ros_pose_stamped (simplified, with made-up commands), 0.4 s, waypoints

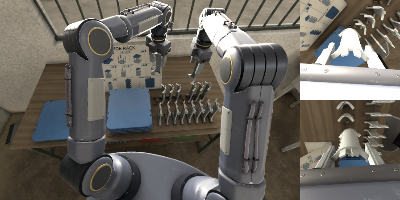R 596 -83 336, 0 0 -100, -93 -37 0, 67. L 590 103 337, 0 0 -100, -51 -86 0, 67. Base. Camera 43 16 835, 53 12 -84, 22 -98 0
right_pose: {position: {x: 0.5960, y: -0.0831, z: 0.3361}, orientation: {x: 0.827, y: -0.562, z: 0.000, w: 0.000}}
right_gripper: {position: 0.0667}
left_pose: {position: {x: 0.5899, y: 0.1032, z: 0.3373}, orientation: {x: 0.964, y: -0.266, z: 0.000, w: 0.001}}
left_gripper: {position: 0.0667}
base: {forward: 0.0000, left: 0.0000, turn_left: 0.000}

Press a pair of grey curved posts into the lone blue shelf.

right_pose: {position: {x: 0.5791, y: -0.0746, z: 0.3298}, orientation: {x: 0.845, y: -0.534, z: 0.000, w: 0.001}}
right_gripper: {position: 0.0569}
left_pose: {position: {x: 0.6143, y: 0.1246, z: 0.3322}, orientation: {x: 0.999, y: 0.039, z: -0.002, w: 0.002}}
left_gripper: {position: 0.0572}
